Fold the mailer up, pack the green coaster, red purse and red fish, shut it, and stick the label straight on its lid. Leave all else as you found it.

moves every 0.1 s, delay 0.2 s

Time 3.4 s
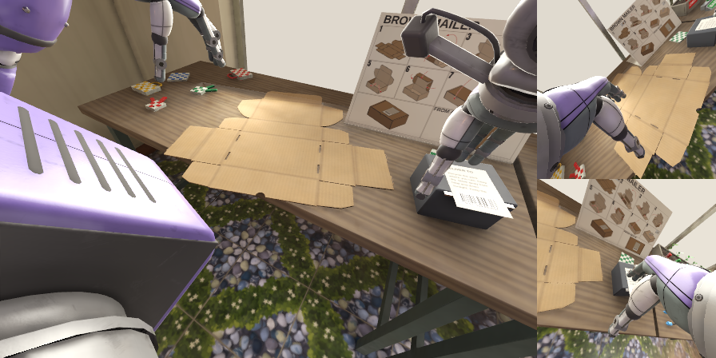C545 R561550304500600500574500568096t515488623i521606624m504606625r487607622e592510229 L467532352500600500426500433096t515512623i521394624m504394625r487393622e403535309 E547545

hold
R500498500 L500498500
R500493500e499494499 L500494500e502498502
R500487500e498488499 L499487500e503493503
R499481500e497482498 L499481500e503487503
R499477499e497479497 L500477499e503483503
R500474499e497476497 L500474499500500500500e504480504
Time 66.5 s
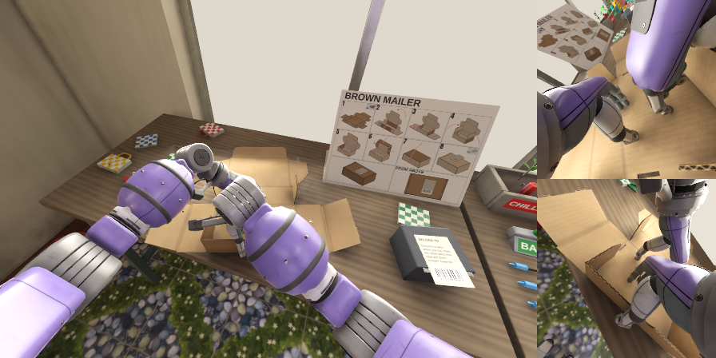C545 R483626318507596472478529593048t510506624i514593625m506544574r490540566e542597268 L484629347500600501401500483055t515488625i521418626m504418625r488418622e430581280 E499545

R501513500t505499501
Rt504499501i503505500 Lt499496500
Ri503506500
Rt501500501i503507500 L498510499
Ri503508500 L498499498
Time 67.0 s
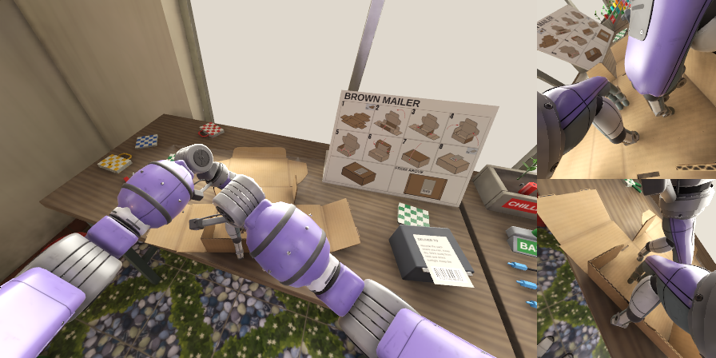C545 R482626319506596473477527593051t517501625i514591625m506544574r490540566e544597269 L484630348501600501401501483056t515489624i521418625m504418625r488418622e430581281 E499545

Rt500501500i504509499 L498483500
Rt500502500i504510499 L496464504t500501500i500501500
Rt499502500i504512499 L495465505t501502500i499503500m500501499
L497483503t501503500i499503500
Ri504513498 L499497502
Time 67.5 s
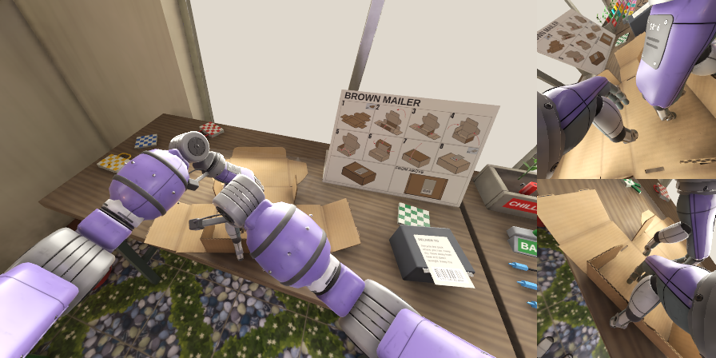C545 R482626319506596473477527593053t517499625i514590626m506544574r490540566e544596268 L483618347500600500401500484055t514486624i521416626m504417626r488418622e427577282 E499545

Rt499502500i503511498 Li500501500
Rt499506501i501503500m500500499r500500499
Rt499510501i501497501m500500497r500500497
hold
Rt500508500i502497500m500500497r500500497 L499503503
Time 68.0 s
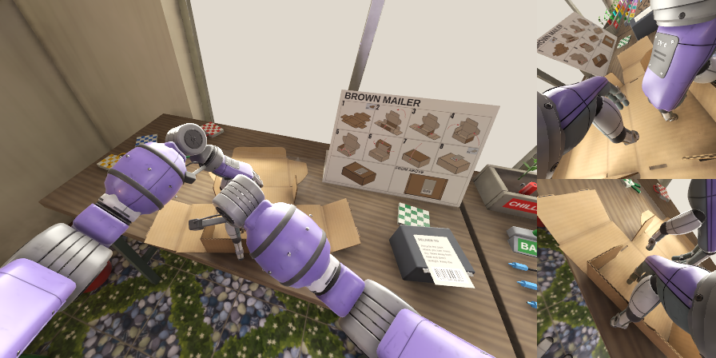C545 R482626319506596474477527593049t515503625i514589627m506544573r490540565e544596268 L483617348500600500401500484055t515488624i521418626m504418625r488418622e427577282 E499545

Rt500504500m500500497r500500497
Rt500502500i501500500m500500497
Rt500499500i501502500m500500497r500500497
Rt500497500i501504500m500500497r500501498
Rt500497500m500500499r500501499
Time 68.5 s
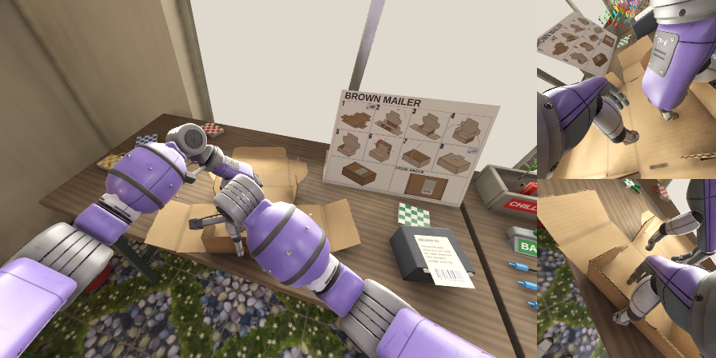C545 R482626319506596473477527593044t515507625i513588627m506544568r490540560e544596268 L483618348500600500401500484055t515488624i521418626m504418625r488418622e427577282 E499545

Rt500498500i502505499m500500501r500500502
Rt500499500i502506499m500500503r500500503
Rt500499500m500500503
Rm500500503r500500502 L499500501498497499500t500498500r500501500
Ri502506500r500499502 L499497502493492496500t501493500i500503500m500502500
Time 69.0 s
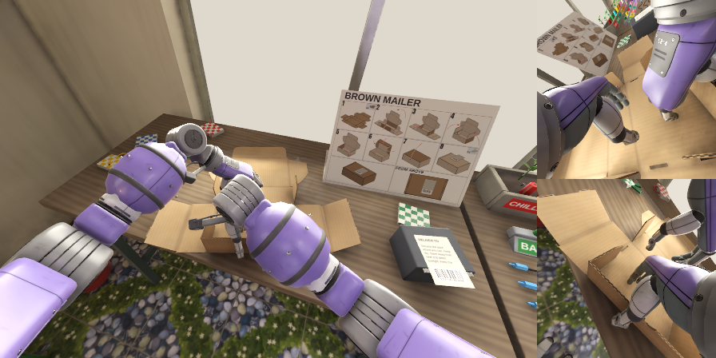C545 R482626319506596473477527593050t515501625i513589626m506544569r490541562e544596268 L483618348500600500401500484055t515488624i521418626m504418625r488418622e427577282 E499545

Rm500500502r500499502 L499494503489488493500t500498500i500501500m500501500
L498490503488487492500t500501500i500501500e497497502
Rt500501500r500500501 L497489504488487492500
Rm500500501r500500501 L495490507489487492500
L494491509489488492500
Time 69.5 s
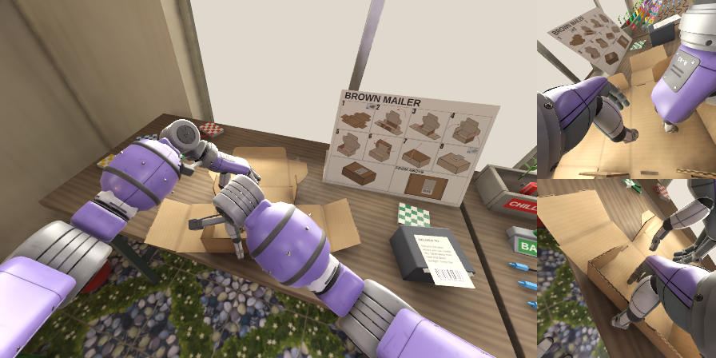C545 R482626319506596473477527593051t515500624i513589626m506544572r490540564e544596268 L482613348513598483407506464052t515486624i521419626m504419625r488419622e427576283 E499545

L492493511488487492500
L491494512488487493500
Rt500501500 L491496512488487493500
L491496512489487492500
L490498512489487492500
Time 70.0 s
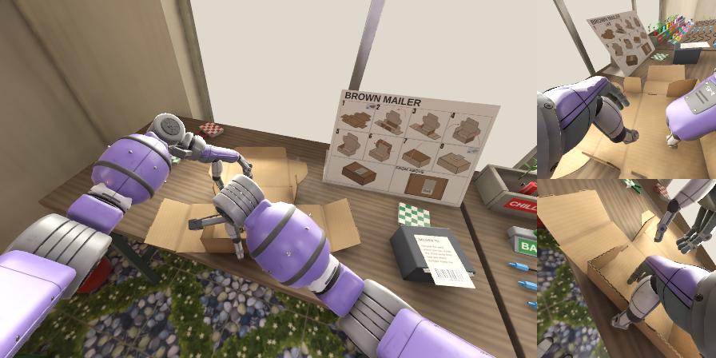C545 R482626319506596473477527593051t515500624i513589626m506544573r490540565e544596268 L479608353532589468419508441052t515487624i521419626m504419625r488419622e428573285 E499545

L490498512488487493500
L491498512488487493500
L491498512489487492500
L490498512489487492500
L490499512488487493500
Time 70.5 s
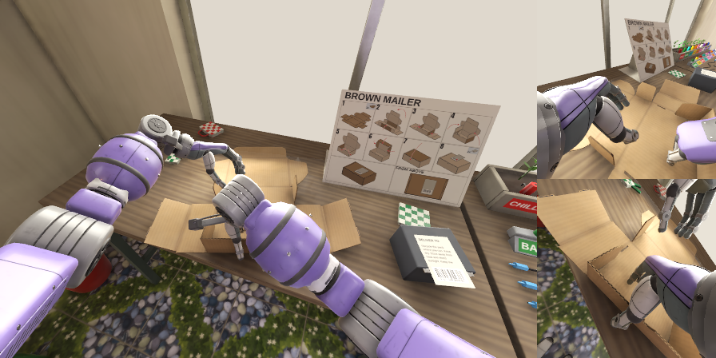C545 R482626319506596474477527593051t515500624i513589626m506544573r490540565e544596268 L475606358553575461437504422052t515487624i521419626m504419625r488419622e429571287 E499545

L490499512488487493500
L490500512489487493500
L490501511489487492500
L490504511488487492500
L491507511488487493500
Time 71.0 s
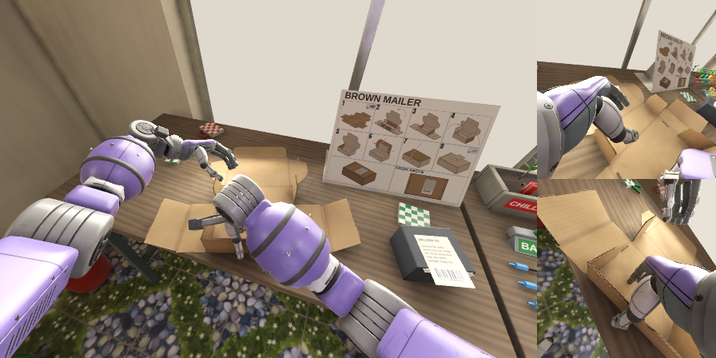C545 R482626319506596474477527593051t515500624i513589626m506544573r490540565e544596268 L471604364572558462457493410052t515487624i521419626m504419625r488419622e429568289 E499545

L493509509489487493500
L494513506488487492500
L496516503488487492500
L498516501489487493500
L498516500490488494500
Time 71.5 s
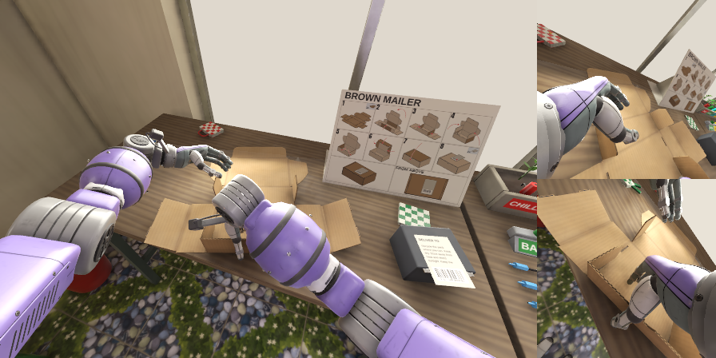C545 R482626319506596474477527593051t515500624i513589626m506544573r490540565e544596268 L468609367587539470478477405052t515487624i521419626m504419625r488419622e430570288 E499545

L498514500492491495500
L500511501494494496500
L500508501
L500506501
hold
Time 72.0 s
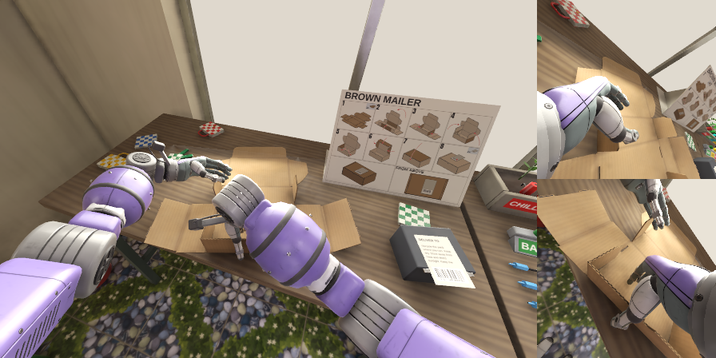C545 R482626319506596474477527593052t515500624i513589626m506544573r490540565e544596268 L468614367594528479489466407052t515487624i521419626m504419625r488419622e430576284 E499545

hold
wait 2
L499501496
L499500490501500500500
L499498487506500499500
L500494487512499499500e485521472
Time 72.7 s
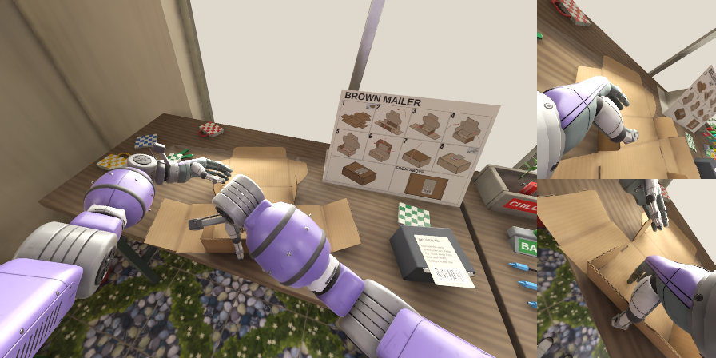C545 R482626319506596474477527593052t515500624i513589626m506544573r490540565e544596268 L468615366593529479489466407052t515487624i521419626m504419625r488419622e428579281 E499545

L500492485515498497500
L499491482515498495500
L499491480513498493500
L499491479510497493500
L498494477507497493500r500505500
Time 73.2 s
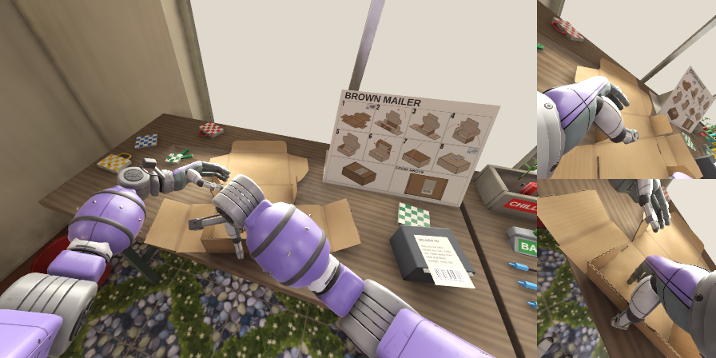C545 R482626319506596474477527593052t515500624i513589626m506544573r490540565e544596268 L468611358595528488491489401052t515487624i521419626m504419625r488415622e422590265 E499545

L498496476505498493500
L499500475505499494500r499505500
L500503474504499495500r498506500
L501507474503499497500
L501511475502500498500
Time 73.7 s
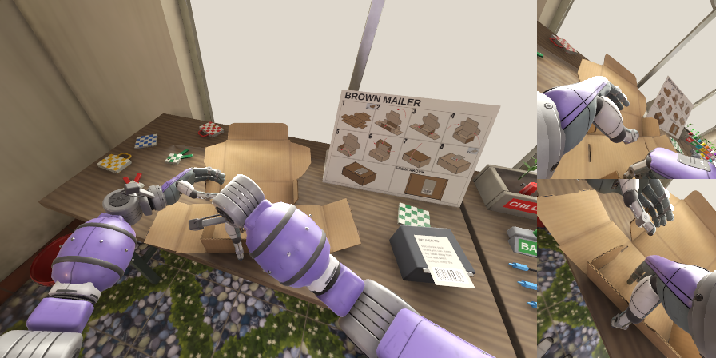C545 R482626319506596474477527593052t515500624i513589626m506544573r490540565e544596268 L467606346598519495494506400052t515487624i521419626m504419625r489416621e421598250 E499545

L501515476502500498500r497506500
L501518478503500498500r497506500
L501521482506500499500
L501522487508501499500
L502519492506501498500r496503501
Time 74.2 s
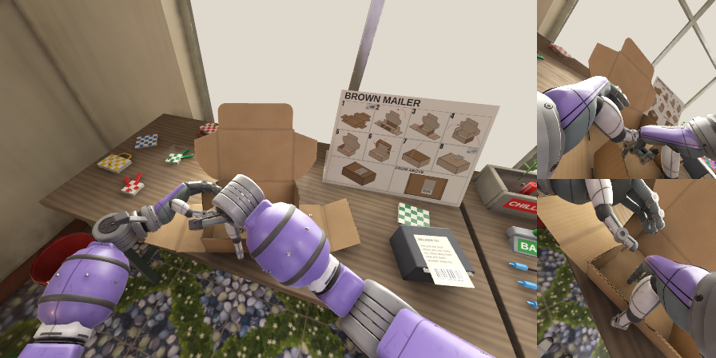C545 R482626319506596474477527593052t515500624i513590626m506544573r490540565e544597269 L467608334598519499495518402052t515487624i521419626m504419625r490420621e423603238 E499545

R501510499t500501500 L503516497503501498500t500497500i500503500m500503500r496504501
R502500498499500502500t500499501i502507500m500500501r500500501e509500502 L502514500501502498500t497495500i500504500r497502500
R503486498503500506500t500496501i502508500e519498505 L502513502500502498500t496485498i500511499m500506499
R503466500506500508500t500494500i501506499m500500501r500500501e525490514 Lt496480495i500514497m500508498
R506454500508501509500i500503499e530482522 L503511502t496490498i500508499m500506499
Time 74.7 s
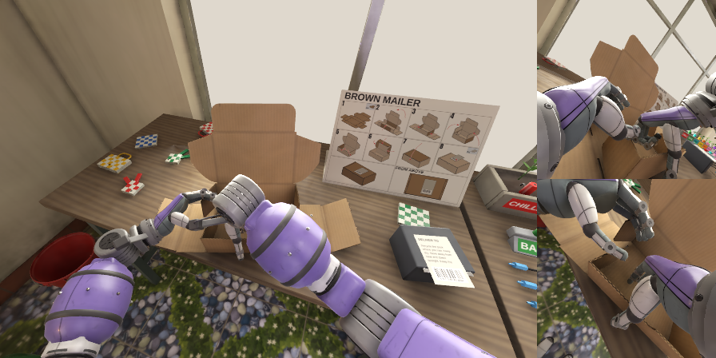C545 R483625318504597475476525594056t515499625i515596626m506544573r490540565e548596269 L466611331598519501495533406041t521478624i521423626m504421625r490421621e427604237 E499545

R517456501508501509500e537483517 Lt497503500i500499500m500501500
R530463503508500509500e540491503 Lt498511503i500494501m500498501
R543475505508500509500e548498488 Lt498517503i500491501m499496501r497503501
R549489505508501508500e552501476 Li500493501
R533497504505501505500 Lr496504501
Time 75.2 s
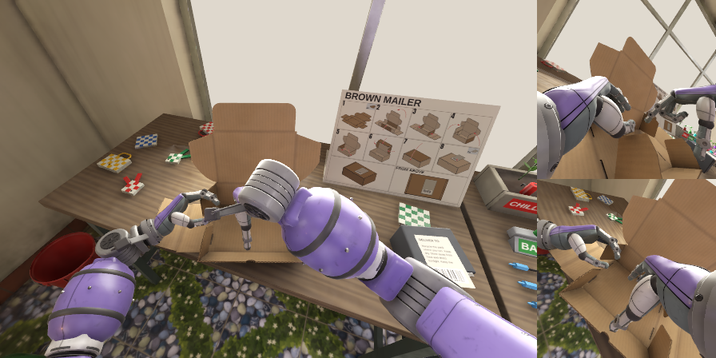C545 R492604319487599491475505597063t515494624i515600625m506544574r490540566e569591273 L466612331598520502495535407030t516472623i521429625m505426625r491420621e428604237 E499545

Lt499505500
R500502502 Lt499505500r495505500
Lm500499500
Lt498505500r494506500
L500501501500500500500
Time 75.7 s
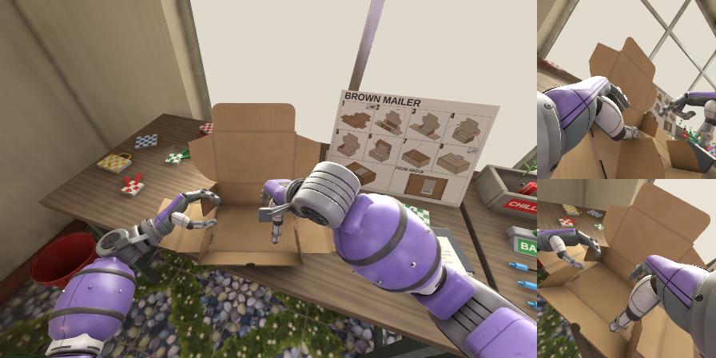C545 R502602320481598497475498597063t515494624i515600625m506544574r490540566e578591268 L467612331598519502495535407043t516482624i521423625m504424625r491421621e428604237 E499545

Lr494505500
R500500501 Lr495504500
hold
Lt500499500r498502500
Lt501498500r498501500
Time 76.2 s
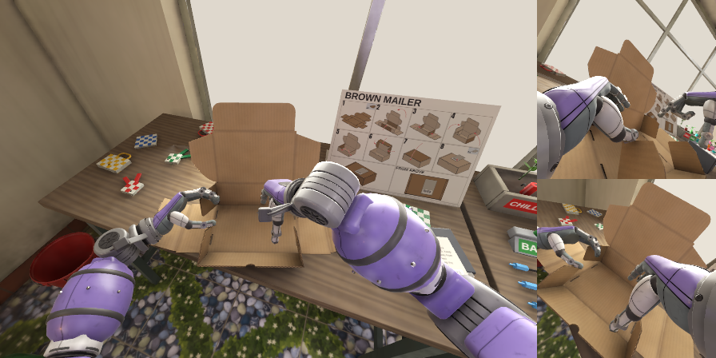C545 R502602320481598497475498597063t515494624i515600625m506544574r490540566e578591268 L466611331598521503495538408047t514486624i521423625m504423625r486424622e428604237 E499545

hold
R515501502501500501500 L502507500496501498500r498501500
R536500505 L503510499494501497500r499501500
R549500506501500502500 L504513499492502497500r499501500
R551500506502500502500 L504515499491502497500r499501500
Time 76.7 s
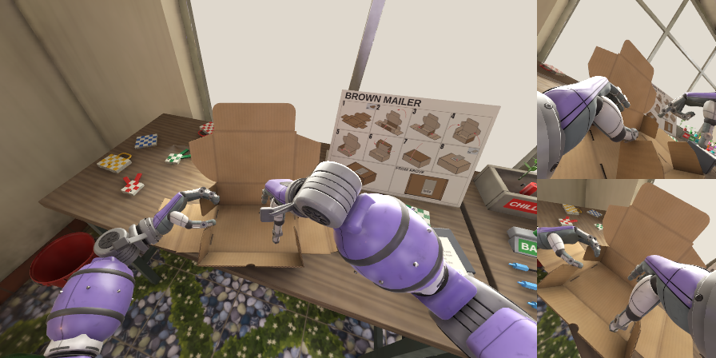C545 R507602320481598498475497597063t515494624i515600625m506544574r490540566e584590264 L466611331598520503495537407046t515484624i521423625m504423625r486423622e428604237 E499545

R551500507 L504515499492502497500
R552500508
R553503509 Lt498502500r496502501
R551507507
R550513506 Lt497503500
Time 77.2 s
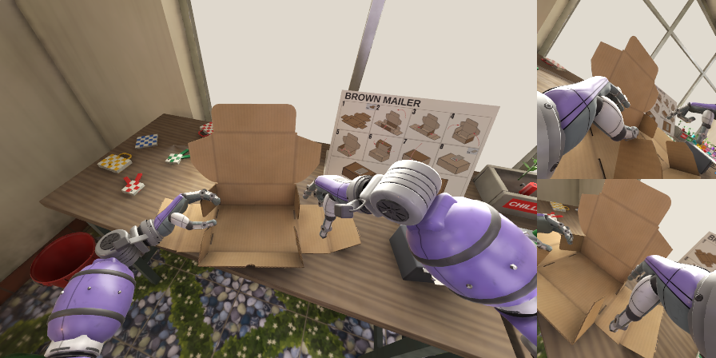C545 R535602324479598500475494597063t515494624i515600625m506544574r490540566e605580251 L466612331598518502495534406043t517481624i521423625m504423625r490422621e428604237 E499545

R549520505 Lt497504500r495503500
R542523503 Lt496504500r495504500
R537524502 Lt496505501r494504500
R527520502e510487488
R520516502
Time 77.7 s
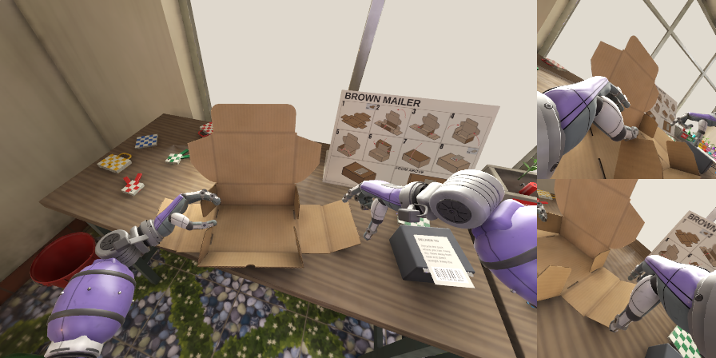C545 R559610325478598500475494597063t515494624i515600625m506544574r490540566e617570238 L466612331598518502495534406043t516482624i521423625m504423625r490422622e428604237 E499545

R511510502 Lr494503500
L503513501r493503500
Lt496504499
hold
Lt496505499r493503499
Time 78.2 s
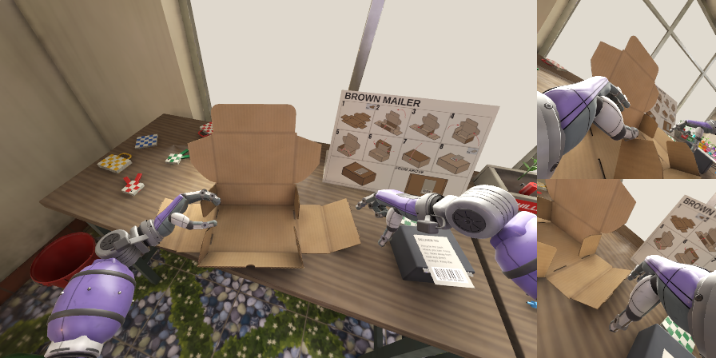C545 R567616326479598500476494597063t515494624i515600625m506544574r490540566e619568236 L466612331598518502495534406045t515483625i521423625m504423625r489422622e428604237 E499545

Lr492503499
hold
Rt500499500i501501500m500500507r500499502 Lr493503500
Rt500497500i503503500m499508527r500497517
Rt500495499i505505499m498533545r498517545
